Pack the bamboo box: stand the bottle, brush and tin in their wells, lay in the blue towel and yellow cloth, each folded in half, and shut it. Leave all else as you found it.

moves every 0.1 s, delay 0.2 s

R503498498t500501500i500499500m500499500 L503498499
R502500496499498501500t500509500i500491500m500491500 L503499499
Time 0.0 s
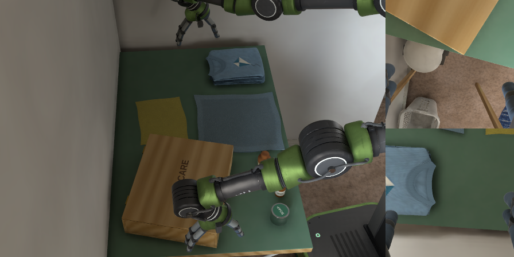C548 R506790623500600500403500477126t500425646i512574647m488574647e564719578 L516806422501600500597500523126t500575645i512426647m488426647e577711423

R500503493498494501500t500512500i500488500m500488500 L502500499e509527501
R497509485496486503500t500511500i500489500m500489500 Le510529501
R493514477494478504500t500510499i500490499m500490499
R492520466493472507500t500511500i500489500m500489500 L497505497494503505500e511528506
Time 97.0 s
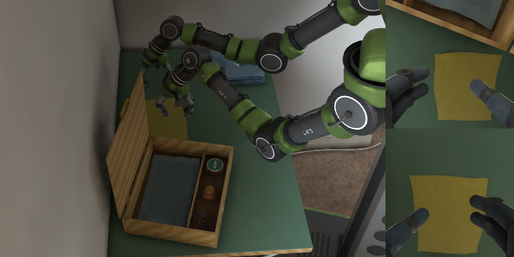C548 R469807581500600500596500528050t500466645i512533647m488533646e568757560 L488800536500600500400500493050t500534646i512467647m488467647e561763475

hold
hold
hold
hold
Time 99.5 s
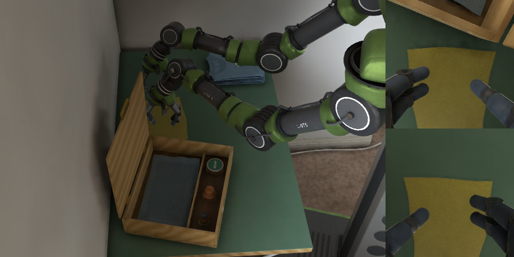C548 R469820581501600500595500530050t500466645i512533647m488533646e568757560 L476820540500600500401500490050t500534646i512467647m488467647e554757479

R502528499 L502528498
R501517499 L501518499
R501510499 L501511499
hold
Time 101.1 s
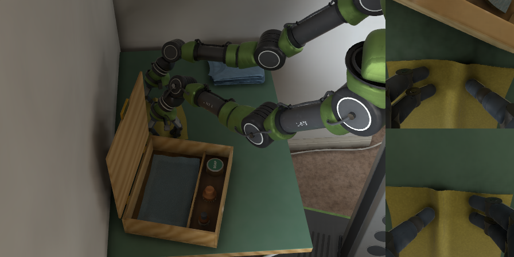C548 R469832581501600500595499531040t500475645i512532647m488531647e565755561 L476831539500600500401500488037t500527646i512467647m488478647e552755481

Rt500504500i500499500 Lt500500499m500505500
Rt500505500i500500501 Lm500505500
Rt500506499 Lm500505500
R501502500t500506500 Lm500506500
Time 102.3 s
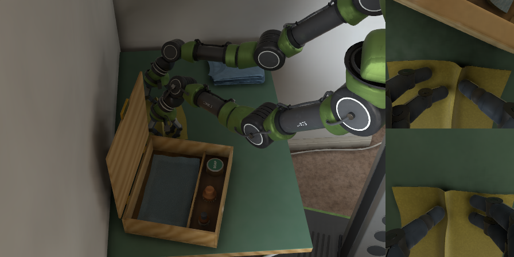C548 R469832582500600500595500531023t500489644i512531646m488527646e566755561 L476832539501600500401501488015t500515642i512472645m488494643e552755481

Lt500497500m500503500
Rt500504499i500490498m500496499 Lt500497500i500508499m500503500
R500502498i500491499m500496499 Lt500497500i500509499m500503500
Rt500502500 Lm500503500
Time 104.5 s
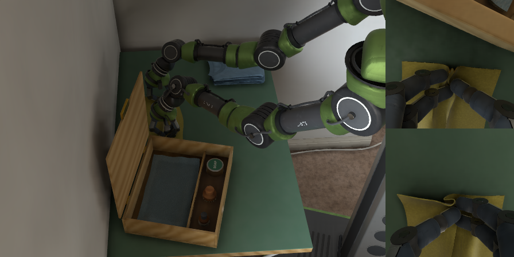C548 R469831581501600500595499531000t500504641i512512644m488512644e566756561 L476831539500600501401500488000t500508643i512491643m488498646e553756480

R503484499t500507497m500494498 L502485499t500490496i500502500m500513494
Ri500494498 L502490499i500502500m500514494
R501495499 L501495499m500514493
R500498499t500507496i500493498m500493498 Lt500491496i500502500
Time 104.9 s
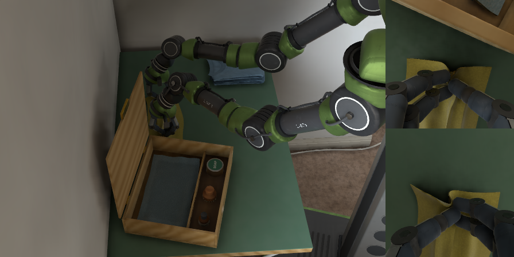C548 R469826581500600500595500531000t500505641i512512645m488512644e568757560 L476826539500600500401500488000t500506642i512493643m488498647e554757479

Lm500515493
Rt500508496
Lt500492496i500502499
Ri500493497m500492497 Lt500492496
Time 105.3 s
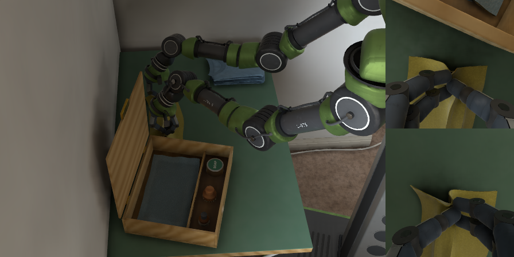C548 R469826582500600500595500531000t500505641i512512645m488512645e568757560 L476826539500600500401500488000t500505642i512494643m488498647e554757479

R501498499i500492497 L501498499
R500496499 L501496499
R498492498 L501492499
R497488498 L501489499
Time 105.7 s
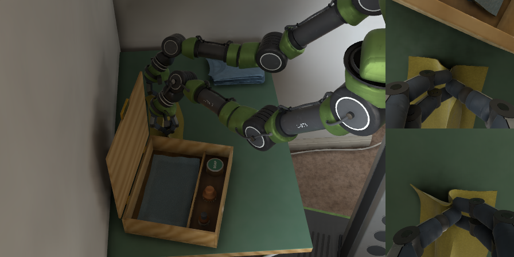C548 R469826581500600500595500531000t500505642i512512645m488511645e568757560 L476826539500600500401500488000t500504641i512494643m488500647e554757479

R496487497 L501487499
R497488498 L501488499
R497491498 L501491499
R499494498
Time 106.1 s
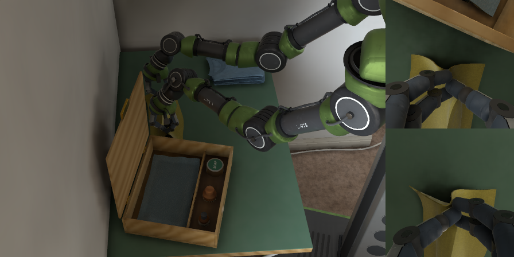C548 R468822581500600500595500531000t500505641i512511645m488511645e567756560 L476822539500600501401500488000t500504641i512494643m488500647e554757479

hold
hold
hold
hold
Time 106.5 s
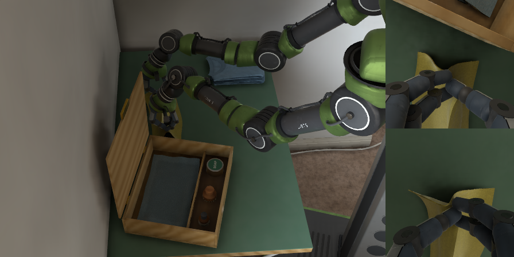C548 R467821581500600500595500531000t500505641i512511645m488511645e566756560 L476821539500600500401500488000t500504641i512494643m488500647e554757479

hold
Rt500496500i500500499m500500499
Rt500479504i500515502m500515502
Rt500461504i500519502m500520502
Rt500466504i500523502m500524502
Rt500475500
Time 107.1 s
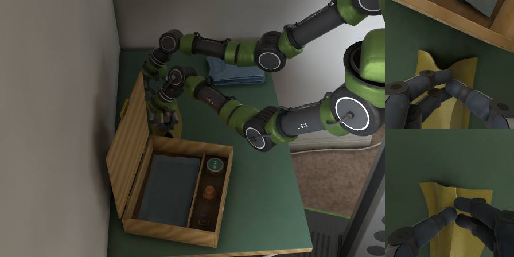C548 R467821581500600500595500531028t500480646i512525647m488525646e566756560 L476821539500600500401500488000t500504641i512494643m488500647e554757479

Rm500509500
hold
hold
hold
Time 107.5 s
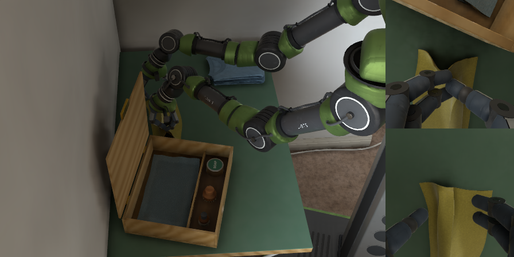C548 R467821581500600500595500531057t500463645i512536647m488537647e566756560 L476821539500600500401500488000t500504641i512494643m488500647e554757479

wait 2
R502502499500503500500
R502505498500506500500
R503510497500509500500
R504514497500510501500
R504516497500508500500 L500500500
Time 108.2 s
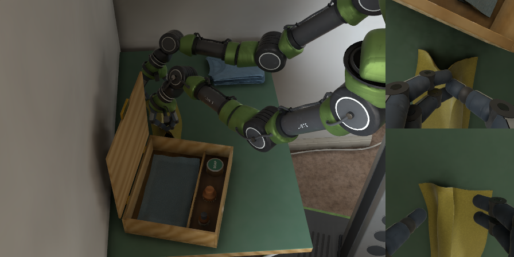C548 R468822581501600500596500527057t500462645i512536647m488537647e567757560 L476821539500600500401500488000t500504641i512494643m488500647e554757479

R503517498500506500500 L500501501
R501516499 L500502501
R501516499 L500502501
R501512499
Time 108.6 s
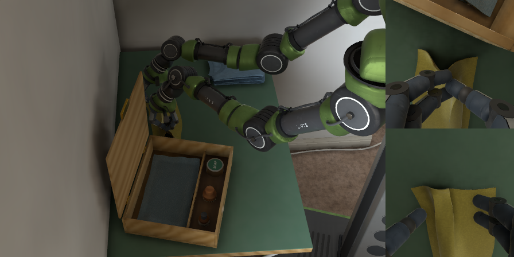C548 R468829580501600500598499518057t500462645i512536647m488537647e567757559 L476822540500600500401500488000t500504641i512494643m488500647e554757479

R501508499
hold
hold
Rt500499501i500501500
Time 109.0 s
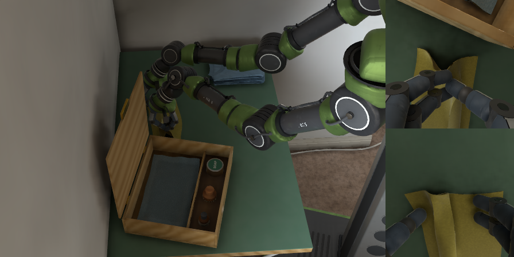C548 R468832580501600500598499517057t500463645i512537647m488537647e566756559 L476822540500600500401500488000t500504641i512494643m488500647e553756480

hold
hold
Rt500489500i500509500m500508500
Rt500478500i500520500m500519500
R502501499t500466498i500533498m500531498
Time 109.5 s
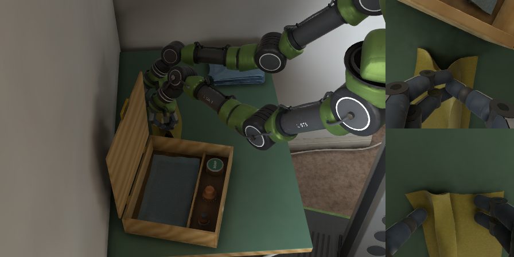C548 R468832580500600500598500517063t500459646i512539646m488540647e566756559 L476822540500600500401500488000t500504641i512494643m488500647e553756480

Rt500468496i500535496m500534496
Rt500488499i500530495m500528495
Rt500501501i500519495m500505500
Rt500507502i500499501m500493502
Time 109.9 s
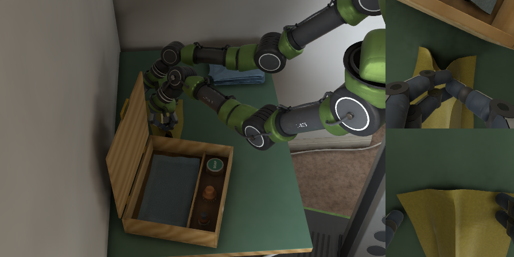C548 R468832580501600500598499518126t500428644i512573644m488573644e566756559 L476822540500600500401500488000t500504641i512494643m488500647e553757480

Ri500488503m500489503
Ri500486504 L501499499
Ri500491502m500495501
Ri500495501m500495501
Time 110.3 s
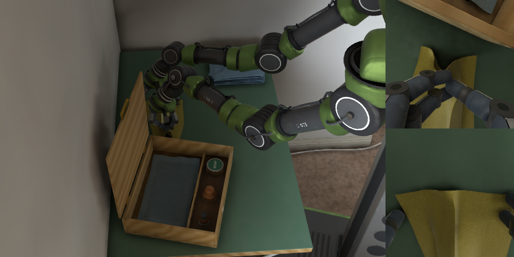C548 R468832580501600500598500518117t500434645i512569645m488567646e567756559 L476822540500600500401500488000t500504641i512494643m488500647e553757480

Ri500496501
R501498499t500504500i500494501m500493501
R501496499t500512500i500486500m500487500
R501492499t500512500i500487500m500487500
R501487499t500512500i500488500m500488500
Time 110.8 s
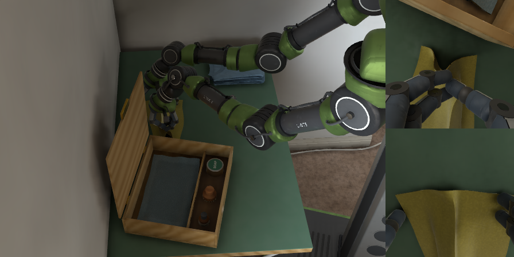C548 R468832580501600500598499518105t500439646i512561647m488560647e567756559 L476822540500600500401500488000t500504641i512494643m488500647e553757480

R502484498t500512500i500488500m500488500
R503486497501501501500t500504500i500496500m500496500
R505491496500503500500t500511500i500490500m500491500
R505495495500504500500t500501500i500498500m500499500
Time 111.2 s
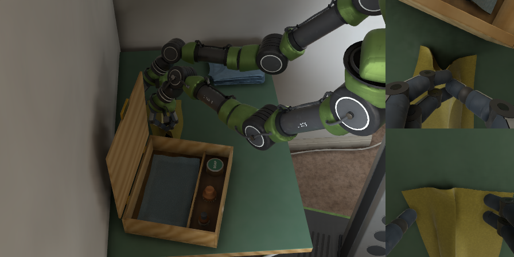C548 R469827580500600500599500517077t500452646i512547646m488546646e568758558 L476822540500600500401500488000t500504641i512494643m488500647e553757480

R505497495500504500500t500508499i500493500m500493500
R506499495500503500500t500499500i500500501m500499500
R506500495500503500500i500500501
R505502496500503500500i500501500m500502500
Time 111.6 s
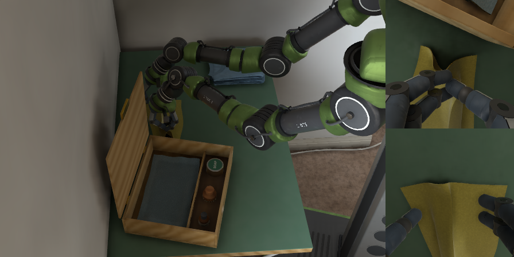C548 R470827578500600500599500513067t500458645i512542647m488541646e571760557 L476822540500600500401500488000t500504641i512494643m488500647e553757480

R503503496t500499500
R503506497m500501500
R502508498
R502509499
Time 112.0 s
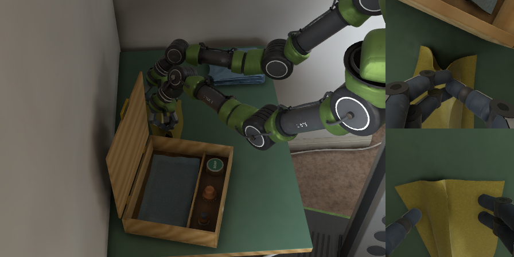C548 R471828577500600500599500511070t500456646i512542647m488543646e572761556 L476822540500600500401500488000t500504641i512494643m488500647e553757480

R501509500
R501507499
R501505499
R500502499
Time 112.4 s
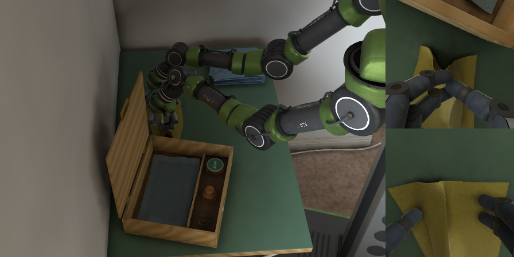C548 R472832578500600500599500510070t500456645i512542647m488543646e572761556 L476822540500600500401500488000t500504641i512494643m488500647e553757480

hold
hold
R501501499
hold
